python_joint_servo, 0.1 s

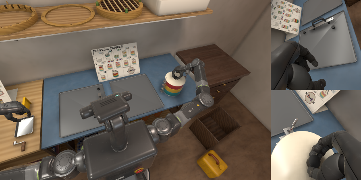R joints 85 80 -71 56 114 -77 -53, 447 -623 166, -1 4 -100, 89 45 1, 18, tips 14 30 124, 25 63 125, 6 63 125, -10 43 56, -22 42 51. L joints 92 85 -62 89 123 -98 -56, 368 445 272, 0 0 -100, -34 94 0, 18, tips 15 -23 124, 15 -70 125, 6 -44 74, -10 -40 66, -22 -40 59. Torso joints 265. Base. Camera -168 30 985, 57 -26 -78, -36 -93 5
right.servo_j([1.485, 1.404, -1.232, 0.971, 1.982, -1.340, -0.921])
right.gripper.move(0.018)
right.move_thumb(0.014, 0.030, 0.124)
right.move_index(0.025, 0.063, 0.125)
right.move_middle(0.006, 0.063, 0.125)
right.move_ring(-0.010, 0.043, 0.056)
right.move_little(-0.022, 0.042, 0.051)
left.servo_j([1.602, 1.481, -1.074, 1.556, 2.148, -1.709, -0.970])
left.gripper.move(0.018)
left.move_thumb(0.015, -0.023, 0.124)
left.move_index(0.015, -0.070, 0.125)
left.move_middle(0.006, -0.044, 0.074)
left.move_ring(-0.010, -0.040, 0.066)
left.move_little(-0.022, -0.040, 0.059)
torso.move(0.265)
base.move(0.000, 0.000, 0.000)

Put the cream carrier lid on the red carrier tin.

right.servo_j([1.484, 1.403, -1.231, 0.960, 1.984, -1.346, -0.929])
right.gripper.move(0.003)
right.move_thumb(0.017, 0.050, 0.118)
right.move_index(0.022, 0.052, 0.122)
right.move_middle(0.006, 0.054, 0.121)
left.move_thumb(0.015, -0.023, 0.125)
left.move_middle(0.006, -0.043, 0.074)
left.move_little(-0.021, -0.040, 0.059)
